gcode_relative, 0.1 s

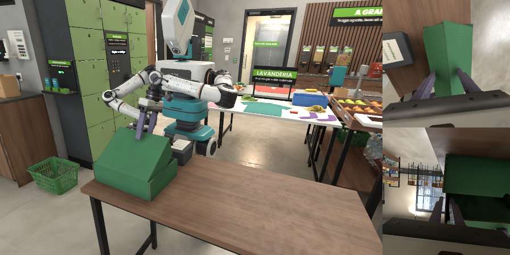R 511 -73 117, 99 7 -15, -6 100 6, 20. L 490 65 182, 29 -11 -95, 96 10 28, 70. Base. Camera 1123 663 558, -81 -46 -36, -50 87 2

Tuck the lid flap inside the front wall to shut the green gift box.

T1 G91 G1 X-0.7 Y-0.4 Z-0.2 A0.0 B0.0 C0.0 S19.8
T2 G91 G1 X0.0 Y0.0 Z0.0 A0.0 B0.0 C0.0 S68.6
